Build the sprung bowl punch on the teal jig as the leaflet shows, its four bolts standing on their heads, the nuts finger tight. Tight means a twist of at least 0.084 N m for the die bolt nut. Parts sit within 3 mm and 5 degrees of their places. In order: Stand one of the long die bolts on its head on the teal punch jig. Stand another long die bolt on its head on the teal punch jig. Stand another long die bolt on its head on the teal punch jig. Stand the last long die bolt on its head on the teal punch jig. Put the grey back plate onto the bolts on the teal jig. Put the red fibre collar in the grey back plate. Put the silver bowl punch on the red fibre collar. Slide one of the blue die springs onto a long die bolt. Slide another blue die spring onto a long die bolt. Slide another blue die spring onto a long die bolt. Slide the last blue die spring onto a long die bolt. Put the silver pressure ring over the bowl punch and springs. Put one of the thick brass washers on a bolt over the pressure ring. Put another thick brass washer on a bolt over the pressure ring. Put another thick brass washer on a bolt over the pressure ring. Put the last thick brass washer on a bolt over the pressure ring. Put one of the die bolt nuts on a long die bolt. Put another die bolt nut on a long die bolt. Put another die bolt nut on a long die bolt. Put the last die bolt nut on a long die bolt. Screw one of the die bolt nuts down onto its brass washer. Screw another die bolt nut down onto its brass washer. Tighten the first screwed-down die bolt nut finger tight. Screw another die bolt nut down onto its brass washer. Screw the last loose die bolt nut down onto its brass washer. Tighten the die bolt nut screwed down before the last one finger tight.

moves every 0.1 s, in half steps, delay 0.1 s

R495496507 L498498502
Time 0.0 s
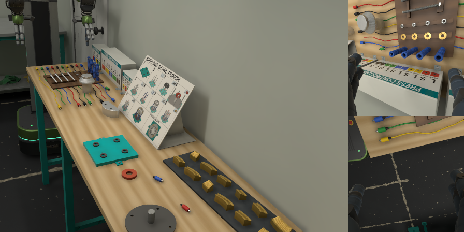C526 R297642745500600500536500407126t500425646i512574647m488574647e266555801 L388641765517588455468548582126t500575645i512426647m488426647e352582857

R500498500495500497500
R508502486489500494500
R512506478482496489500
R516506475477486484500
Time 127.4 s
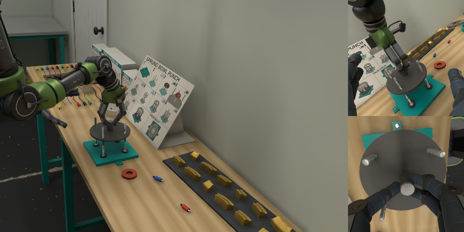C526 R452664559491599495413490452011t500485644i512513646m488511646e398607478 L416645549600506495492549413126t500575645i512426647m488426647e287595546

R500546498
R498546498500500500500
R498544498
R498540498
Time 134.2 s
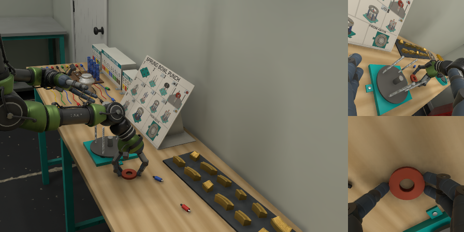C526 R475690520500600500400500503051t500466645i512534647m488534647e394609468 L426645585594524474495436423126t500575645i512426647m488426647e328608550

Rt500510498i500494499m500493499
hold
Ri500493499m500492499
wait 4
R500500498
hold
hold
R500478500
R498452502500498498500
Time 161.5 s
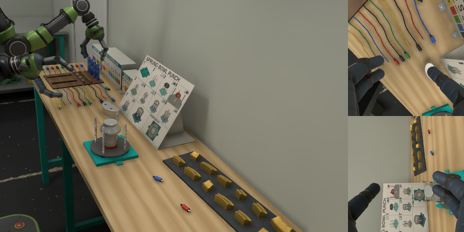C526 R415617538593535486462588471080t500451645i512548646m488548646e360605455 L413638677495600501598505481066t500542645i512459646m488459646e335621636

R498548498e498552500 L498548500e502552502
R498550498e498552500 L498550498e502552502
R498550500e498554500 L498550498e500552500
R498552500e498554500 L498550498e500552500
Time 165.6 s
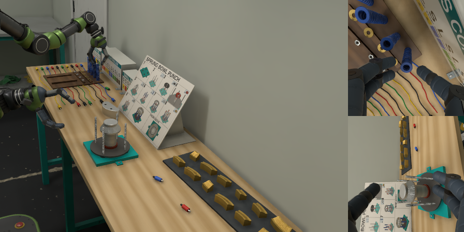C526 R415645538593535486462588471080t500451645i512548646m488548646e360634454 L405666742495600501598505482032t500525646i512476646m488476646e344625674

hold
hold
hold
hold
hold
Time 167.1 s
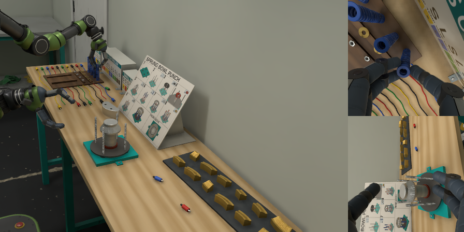C526 R415645538593535486462588471080t500451645i512548646m488548646e360634454 L406668741495600501598505482012t500514646i512484647m488485647e343625673

Lt500487493i500510496m500510496
Lt500485492i500512495m500511495
Lt500486493i500512495m500512495
Lt500487494
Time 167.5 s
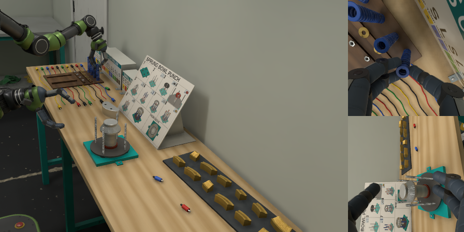C526 R415645538593535486462588471080t500451645i512548646m488548646e360634454 L406669742495600501598505482009t500512644i512485646m488486646e343625673

hold
Lm500511496
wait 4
L500496498
hold
hold
L500474498
L501450494500502500500
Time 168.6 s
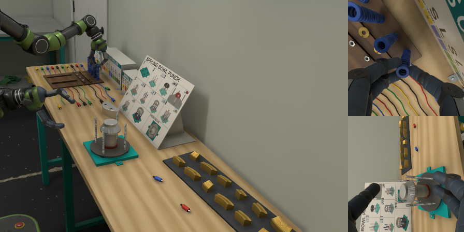C526 R415645538593535486462588471080t500451645i512548646m488548646e360634454 L406668741495600501598505482009t500512644i512485646m488486646e344625673

L516424477502506500500
L532418452500512500500
L552422426500518500500
L561432408500522500500
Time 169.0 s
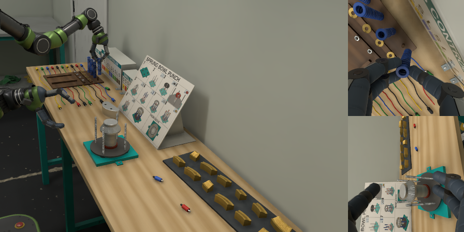C526 R415645538593535486462588471080t500451645i512548646m488548646e360634454 L410655735495600501597505476009t500512644i512485646m488486646e347624672

L568440397500526500500
L568446391500526500500
L566450389498526500500
L566452389498526500500
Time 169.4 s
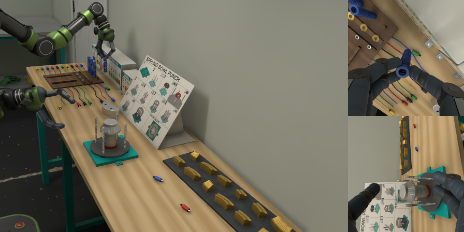C526 R415645538593535486462588471080t500451645i512548646m488548646e360634454 L422646717496600503592505462009t500512644i512485646m488486646e354625666

L564454388498526500500
L562456386500526498500t500488495i500513495m500512496
L559460384500526498500
L557462383500526500500
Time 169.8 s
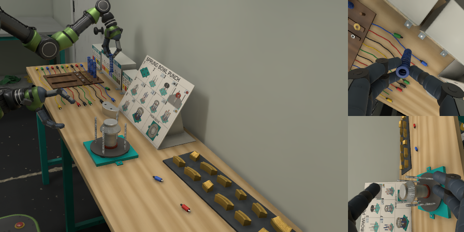C526 R415645538593535486462588471080t500451645i512548646m488548646e360634454 L433639698496600503585505448009t500512644i512485646m488486646e361624659

L555464381498526500500
L554466379498526500500
L552468377498526500500
L550470376500526500500
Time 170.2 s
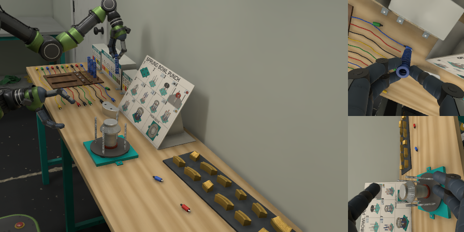C526 R415645537593535486462588471080t500451645i512548646m488548646e360634454 L443633678496600503576505435009t500512644i512485646m488487646e368622651

L548472376500526500500
L543474375500526498500
L541476373500526498500
L539478372498526500500
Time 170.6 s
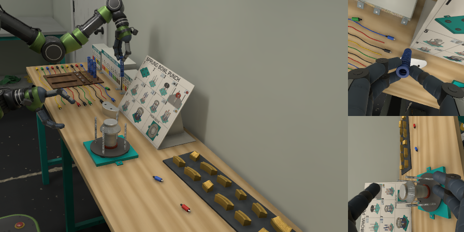C526 R415645537593535486462588471080t500451645i512548646m488548646e360634454 L451629656497600504565505424009t500512644i512485646m488487646e374620641

L539480372498526500500
L536482370498528500500
L533484371500528498500
L530486369500526498500
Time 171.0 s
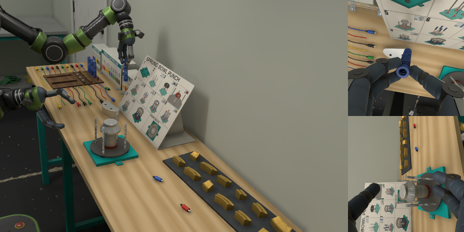C526 R415645537593535486462588471080t500451645i512548646m488548646e360634454 L458626634497600504552505415009t500512644i512485646m488487646e380617631

L528488369500526498500
L526490368500526500500
L522492366500528500500
L520494367498526500500
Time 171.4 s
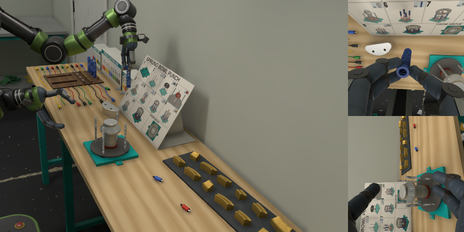C526 R415645537593535486462588471080t500451645i512548646m488548646e360634454 L463624611498600505538505408009t500512644i512485646m488487646e384614620

L516498367498526500500
L514500368498526498500
L511502366500528498500
L509504366500528498500
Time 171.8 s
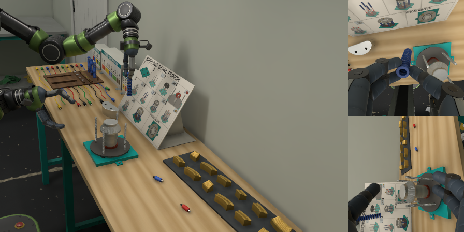C526 R415645537593535486462588471080t500451645i512548646m488548646e360635454 L466625588499600505523505403009t500512644i512485646m488487646e386609608

L507506365500528498500
L503510366500526500500
L500514370500526500500
L498518383498524500500
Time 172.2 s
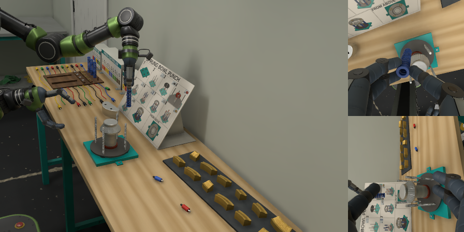C526 R415645537593535486462588471080t500451645i512548646m488548646e360635455 L467627565499600505507505400009t500512644i512485646m488487646e388603596

L497526413498518498500
L497532448
L496526476500504498500
hold
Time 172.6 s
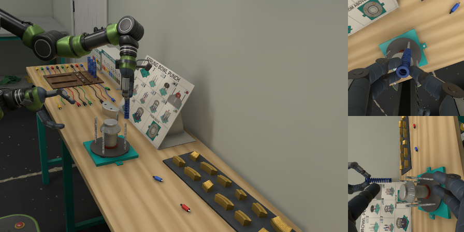C526 R415645537593535486462588471080t500451645i512548646m488548646e360635455 L467632553500600505499505400009t500512644i512485646m488487646e387601591

hold
hold
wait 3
L494498503
hold
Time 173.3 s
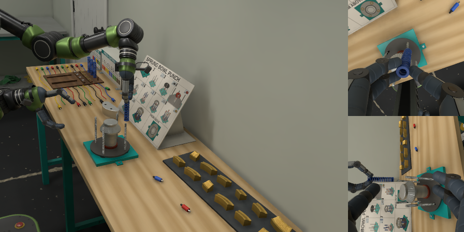C526 R415645537593535486462588471080t500451645i512548646m488548646e360635455 L467632553500600505499505400009t500512644i512485646m488487646e387601590

L494498503
hold
hold
L496504501503500495500
